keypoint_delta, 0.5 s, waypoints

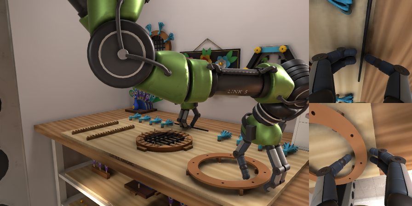R 235 273 536, 0 100 0, 58 0 -82, 43, tips 0 -31 145, 12 30 146, -12 30 146. L 152 296 1070, 2 100 1, 72 -2 69, 17, tips 0 18 129, 12 -16 130, -12 -16 131. Base. Camera 1048, 0 17 99, 100 2 0

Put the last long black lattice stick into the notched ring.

R499500500503499496498499504t500500500i500500500m500500500 L489501491500501500501501499t500500500i500500500m500500500 B500500500
